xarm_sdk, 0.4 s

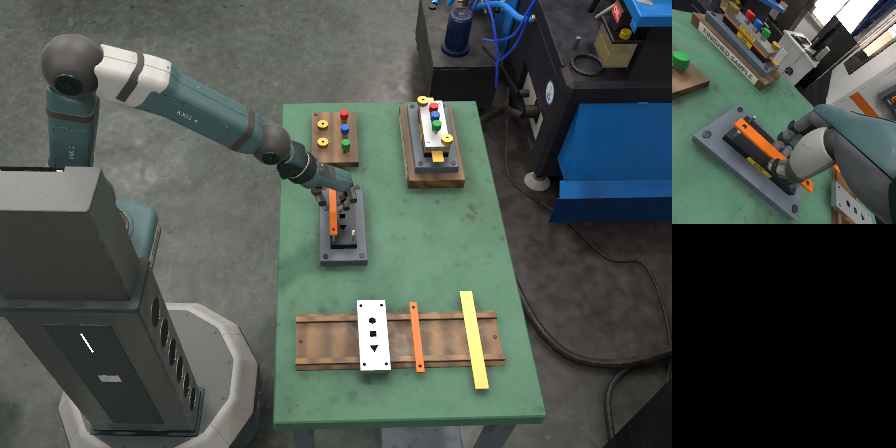R 109 -493 79, -1 -2 -100, 8 -100 2, 12, tips 15 32 124, 23 59 125, 7 59 125. Base. Camera -764 -505 1171, 60 0 -80, 2 -100 1
arm.set_servo_cartesian([108.7, -493.2, 79.4, 178.9, 0.5, 4.5])
arm.set_gripper_position(105)
arm.move_thumb(15.4, 32.1, 124.0)
arm.move_index(23.5, 59.4, 125.5)
arm.move_middle(6.7, 58.6, 125.3)
base.move(0.0, 0.0, 0.0)

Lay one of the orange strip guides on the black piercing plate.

arm.set_servo_cartesian([110.3, -492.9, 76.1, 178.7, 0.3, 4.6])
arm.set_gripper_position(0)
arm.move_thumb(15.4, 36.8, 122.4)
arm.move_index(23.1, 57.6, 125.0)
arm.move_middle(6.4, 56.7, 124.5)
base.move(0.1, 0.0, 0.0)
